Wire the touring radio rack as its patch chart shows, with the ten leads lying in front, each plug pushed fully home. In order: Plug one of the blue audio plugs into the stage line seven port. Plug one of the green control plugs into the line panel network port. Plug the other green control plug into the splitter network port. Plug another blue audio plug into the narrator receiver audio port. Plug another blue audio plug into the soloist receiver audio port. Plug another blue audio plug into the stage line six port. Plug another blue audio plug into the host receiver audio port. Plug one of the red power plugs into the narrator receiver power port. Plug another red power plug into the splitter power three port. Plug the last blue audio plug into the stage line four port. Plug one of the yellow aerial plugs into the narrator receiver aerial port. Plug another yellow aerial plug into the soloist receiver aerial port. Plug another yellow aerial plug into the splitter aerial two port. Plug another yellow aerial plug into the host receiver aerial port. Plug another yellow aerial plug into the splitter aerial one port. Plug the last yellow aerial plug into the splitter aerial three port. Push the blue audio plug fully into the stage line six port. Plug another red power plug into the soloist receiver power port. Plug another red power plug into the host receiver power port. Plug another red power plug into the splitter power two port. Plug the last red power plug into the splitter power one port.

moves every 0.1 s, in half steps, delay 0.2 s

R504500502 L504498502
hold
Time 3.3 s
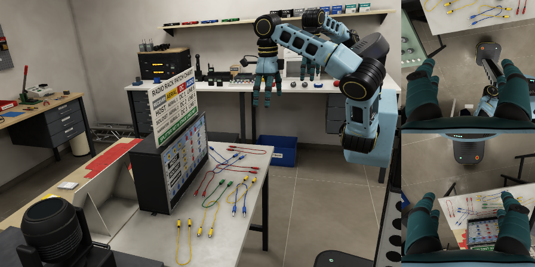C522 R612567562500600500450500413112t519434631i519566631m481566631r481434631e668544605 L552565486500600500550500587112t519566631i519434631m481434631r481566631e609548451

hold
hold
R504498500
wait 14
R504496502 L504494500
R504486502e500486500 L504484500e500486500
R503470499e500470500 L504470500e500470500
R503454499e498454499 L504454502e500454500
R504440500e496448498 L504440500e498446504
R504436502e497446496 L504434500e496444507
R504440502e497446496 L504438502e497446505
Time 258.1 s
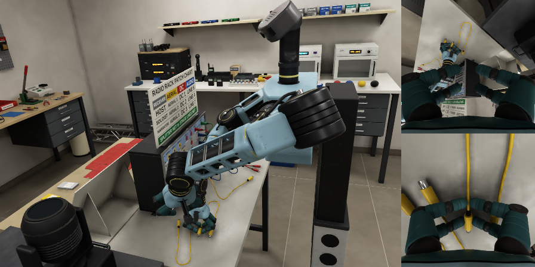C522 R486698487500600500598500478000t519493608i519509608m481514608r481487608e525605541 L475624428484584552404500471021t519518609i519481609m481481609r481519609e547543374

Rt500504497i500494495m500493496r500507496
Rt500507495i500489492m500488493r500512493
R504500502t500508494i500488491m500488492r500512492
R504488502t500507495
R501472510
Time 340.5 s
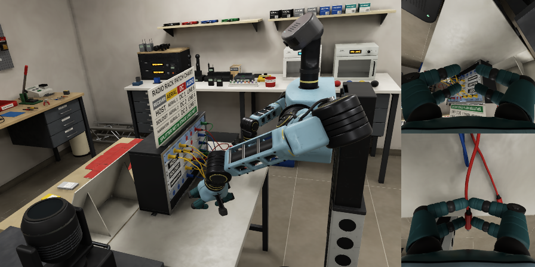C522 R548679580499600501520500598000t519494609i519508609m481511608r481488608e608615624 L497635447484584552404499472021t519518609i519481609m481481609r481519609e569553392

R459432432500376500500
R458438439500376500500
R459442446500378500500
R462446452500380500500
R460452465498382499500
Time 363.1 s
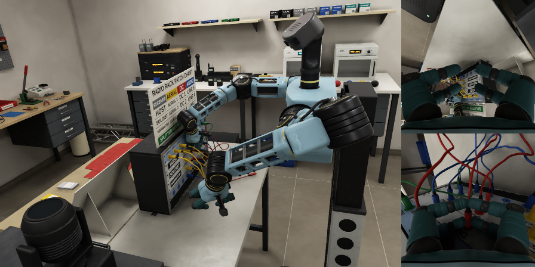C522 R488647583515581557472559424000t519494609i519507609m481511608r481489608e544581586 L498634446484584552404499472021t519518609i519481609m481481609r481519609e569553392

hold
hold
hold
R500500504
R505498503502500501500
R508498502
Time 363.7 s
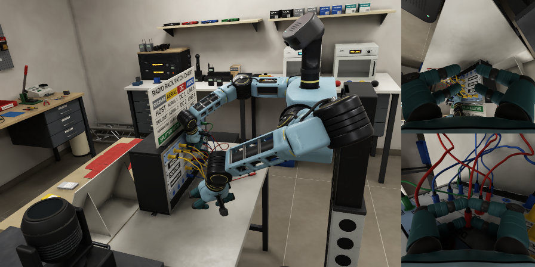C522 R488647583515581557472559424000t519494609i519507609m481511608r481489608e544581586 L498634446484584552404499472021t519518609i519481609m481481609r481519609e569553392

R508498502
hold
R506498501
hold
hold
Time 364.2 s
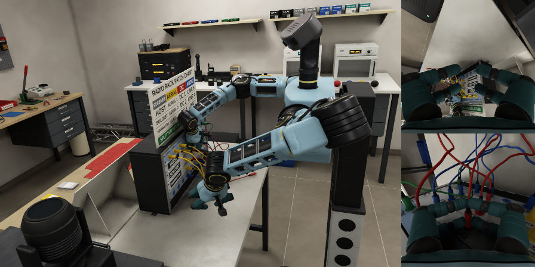C522 R488647583514580558472559425000t519494609i519507609m481511608r481489608e544580587 L497635446484584552404500472021t519518609i519481609m481481609r481519609e569553392

Rt500504497i500494495m500494496r500505496
Rt500498499i500500498m500499498r500501499
Rt500491500i500508500m500504500r500495501
Rt500489501i500511501m500506501r500494501
Rt500490501i500511501m500506501r500493501
Rt500495501i500506501m500504501r500496501
Rt500499500i500502500m500501500r500499500
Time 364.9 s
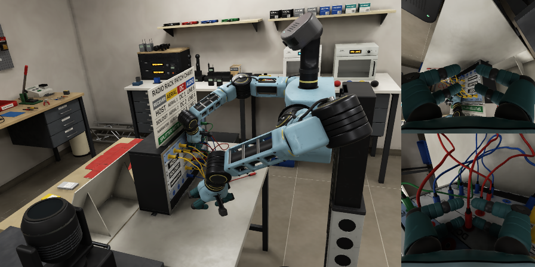C522 R489647583514580558472559425016t519483609i519516609m481516609r481484609e545580588 L497635446484584552404500472021t519518609i519481609m481481609r481519609e569553392

hold
R504494497
R507486492
R514476487496500500500
R525468484488500500500e513470523
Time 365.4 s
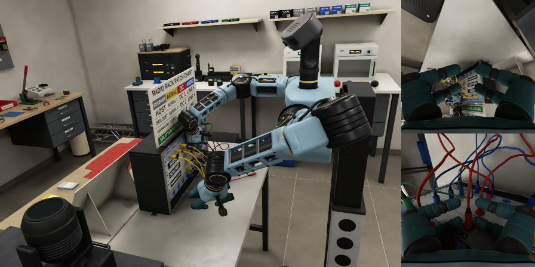C522 R489646583514580558472559425019t519482609i519518609m481518609r481482609e545580587 L497635446484584552404500472021t519518609i519481609m481481609r481519609e569553392

R545464476475504504500
R574462465461510509500
R606466455447520514500
R632474446439532519500
R637488449445554522500e599504615
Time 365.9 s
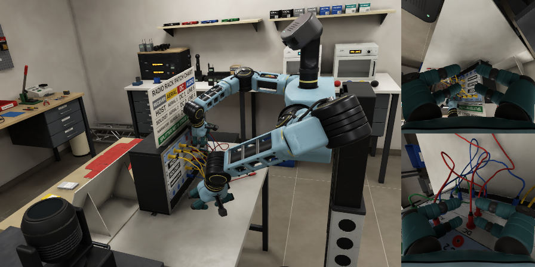C522 R499639576512591541466542416019t519482609i519518609m481518609r481482609e552573600 L497635446484584552404500472021t519518609i519481609m481481609r481519609e569553392

R624510460459582521500e588512589
R607528474473604517500e576518566
R597542480481620515500e573524558
R591550492485628515500e572526548
R587558504491630513500
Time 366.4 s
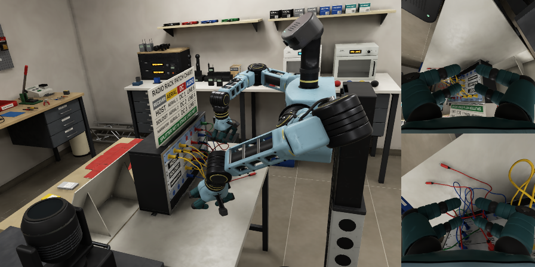C522 R524642567507599508418510443019t519482609i519518609m481518609r481482609e570575620 L497635446484584552404500472021t519518609i519481609m481481609r481519609e569553392

R583564520494628511500
R580570532497630505500
R578574540498628504500
R575578546501624503500e584536525
R572582548501612503500e583534518
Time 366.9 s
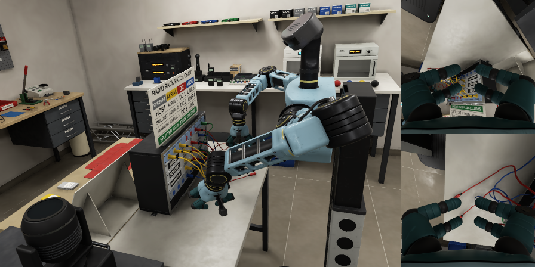C522 R541656571502600500406502535019t519482609i519518609m481518609r481482609e587583629 L497635446484584552404500472021t519518609i519481609m481481609r481519609e569553392

R567588552502598501500e579530513
R559584550502578501500
R546570541502558501500
R532548529500538500500
R520530518500522500500
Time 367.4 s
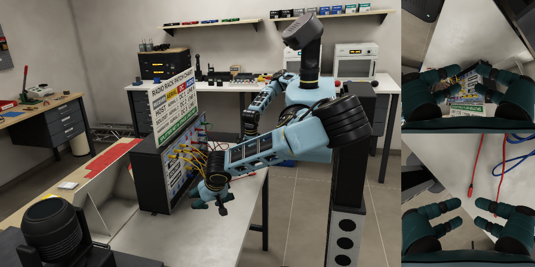C522 R554674582500600500450500587019t519482609i519518609m481518609r481482609e603589632 L497634447484584552404500472021t519518609i519481609m481481609r481519609e569553392

R511516508500512500500
R507508504
hold
hold
hold
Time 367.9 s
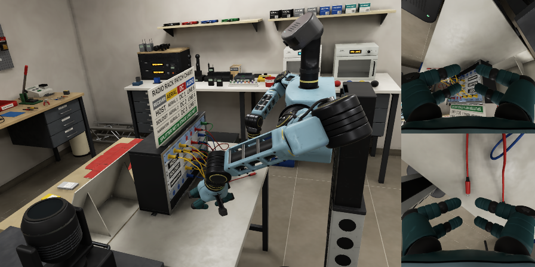C522 R557678584500600500460501592019t519482609i519518609m481518609r481482609e606590632 L497635447484584552404500472021t519518609i519481609m481481609r481519609e569553392

hold
hold
hold
R501498498
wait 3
R491518495
R481540489501500503500
R467568485500500504500
R460582481498498508500
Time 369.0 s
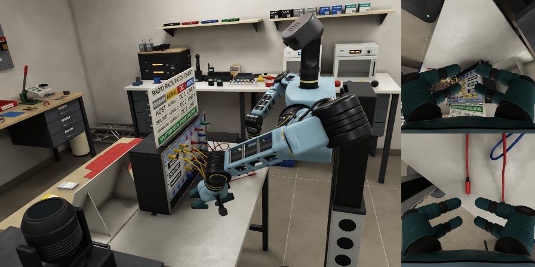C522 R556679583500600500460500591019t519482609i519518609m481518609r481482609e603592632 L497634446484584552404499472021t519518609i519481609m481481609r481519609e569553392

R467580482e442532485
R480566487
R492544493
R501526498
R502514501
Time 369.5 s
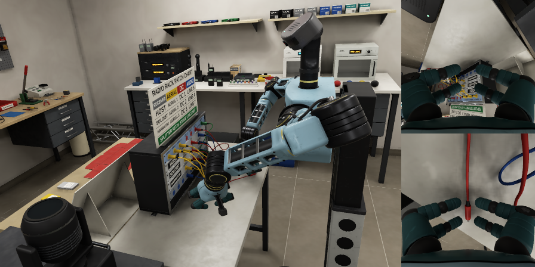C522 R549695580498600499459500591019t519482609i519518609m481518609r481482609e592598628 L497635447484584552404500472021t519518609i519481609m481481609r481519609e569553392

R502510501
R502510501
R502508501
R502508501
Rr500499501
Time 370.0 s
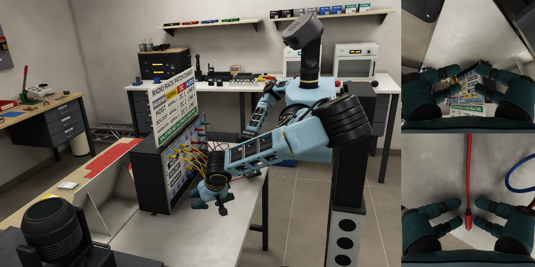C522 R549698580497600499459500591019t519482609i519518609m481517608r481483608e591599628 L497635446484584552404499472021t519518609i519481609m481481609r481519609e569553392

Rm500501502
Rr500499502
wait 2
Rt500505500i500495500m500496501r500504501
hold
Rt500505500i500495500
Rt500505500i500495500m500496501r500504501
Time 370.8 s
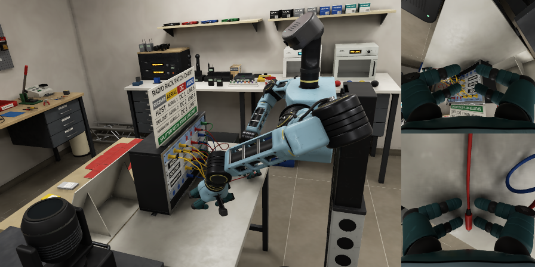C522 R549698580497600499459500591012t519486609i519515609m481515608r481486608e591599628 L497635446484584552404500472021t519518609i519481609m481481609r481519609e569553392

Rt500504501i500496501m500499502r500499502
Rt500504501i500496501m500502502
Rt500505500i500495500m500502501
Rt500505500i500495500
Rt500505500i500495500
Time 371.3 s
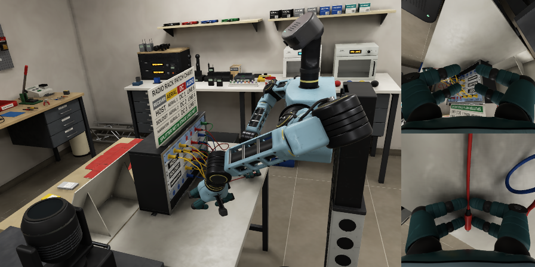C522 R548698580497600499459500591000t519492609i519509609m481513608r481487608e591599628 L497635446484584552404500472021t519518609i519481609m481481609r481519609e569553392

Rt500501499i500497499m500498500r500501500
Rt500503497i500494496m500494498r500505498
Rt500505495i500491493m500491495r500508495
R504500502
R504488502m500493496
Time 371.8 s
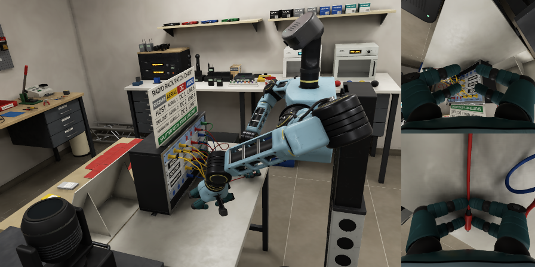C522 R548698580497600499459500591000t519493609i519508609m481512608r481488607e592599628 L497635446484584552404500472021t519518609i519481609m481481609r481519609e569553392

R502466501500498500500i500492495
R501438498500494500500
R497410494501480498500
R491384488503456495500e501446510
R481368481502428492500
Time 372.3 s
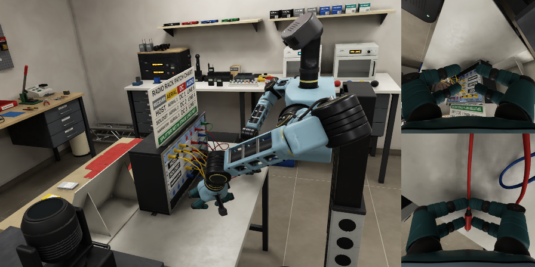C522 R548689580497600499455500589000t519494608i519507608m481512608r481489607e594596630 L497634447484584552404500472021t519518609i519481609m481481609r481519609e569553392

R476364473502400492500
R472372471499384493500
R472380471498380492500
R465388476499380490500e457450488
R452396479500378488500e439448478
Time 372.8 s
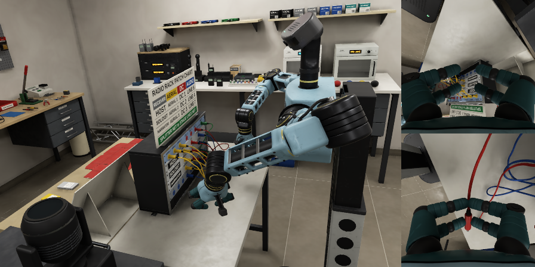C522 R543662575502600499409502541000t519494608i519507608m481512608r481489607e591584630 L497635446484584552404500472021t519518609i519481609m481481609r481519609e569553392

R442404485500378487500e429450468
R436410488501382485500
R428422495504388484500
R413434501509390484500
R400450507513396484500
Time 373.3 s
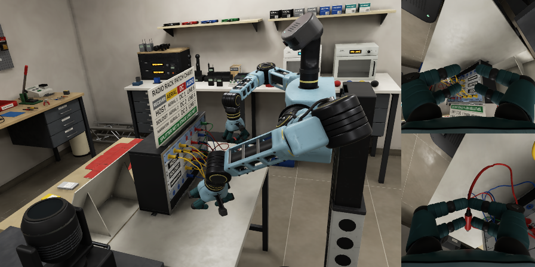C522 R531642572510599505411511456000t519494608i519507608m481512608r481489607e577575624 L497635446484584552404500472021t519518609i519481609m481481609r481519609e569553392

R395464513516406488500e422480439
R391480520515424492500e432484440
R389492528514440499500e445492447
R400504532510460503500e454500455
R422510530507478504500e468506467
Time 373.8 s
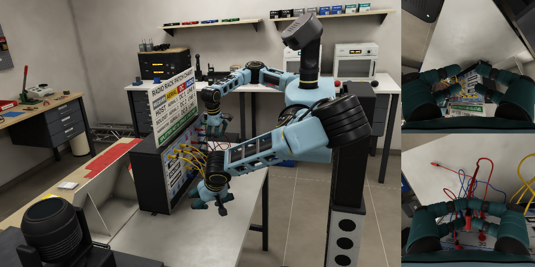C522 R508634575511597521457524413000t519494608i519507608m481512608r481489607e561571612 L497635446484584552404500472021t519518609i519481609m481481609r481519609e569553392

R447512526
R470508518
R484504512
R494502506
R498502504
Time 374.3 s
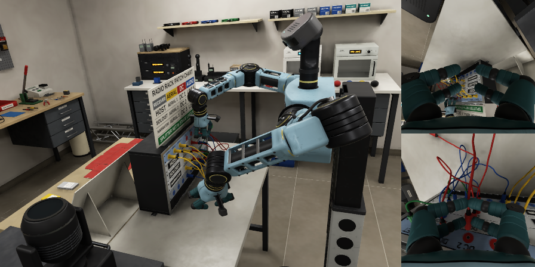C522 R496636580508597525465526410000t519494608i519506608m481512608r481489607e556572607 L497635446484584552404500472021t519518609i519481609m481481609r481519609e569553392

R501500503501500503500
hold
hold
hold
hold
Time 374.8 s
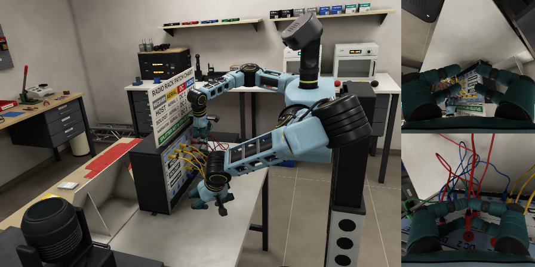C522 R495636580506597525465526410000t519494608i519506608m481512608r481489607e556572607 L497635446484584552404500472021t519518609i519481609m481481609r481519609e569553392

hold
R504500502
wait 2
R493498505497496496500
R482498508496492491500
R482498508496492491500
R487498507
hold
R501498503
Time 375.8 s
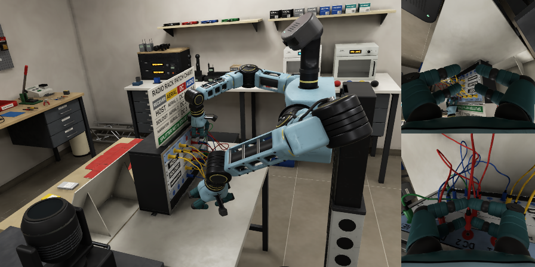C522 R493636581510597524469526408000t519494608i519506608m481512608r481489607e554573604 L497635446484584552404500472021t519518609i519481609m481481609r481519609e569553392

hold
hold
hold
R501498503
hold
R501498503
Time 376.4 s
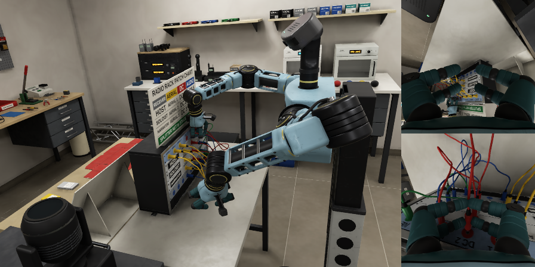C522 R492636581510597524470526408000t519494608i519506608m481512608r481489607e554573604 L497635446484584552404500472021t519518609i519481609m481481609r481519609e569553392

R501498503
hold
hold
hold
R501498503
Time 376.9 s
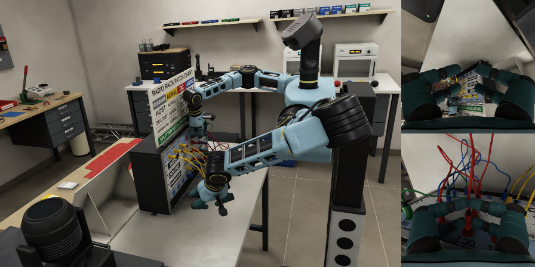C522 R492636582510597524470526408000t519494608i519506608m481512608r481489607e554573604 L497635446484584552404500472021t519518609i519481609m481481609r481519609e569553392

hold
R498498504
R496500503
R495500504
R493500505t500503498i500495497m500497498r500503499
R490500506t500502499i500497498m500498499r500502500
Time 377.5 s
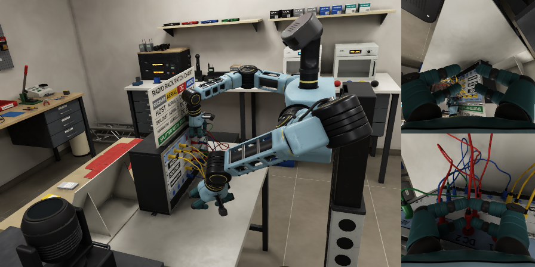C522 R491636582510597524470526408000t519494608i519506608m481511607r481490607e554573603 L497635446484584552404500472021t519518609i519481609m481481609r481519609e569553392

R486502508
R484502509
R483504511
R483504511
hold
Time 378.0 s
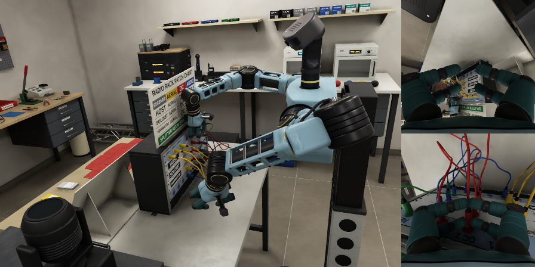C522 R490636582509597524470526408000t519494609i519507609m481511607r481490608e553574602 L498634446484584552404499472021t519518609i519481609m481481609r481519609e569553392

hold
hold
hold
R488504509
hold
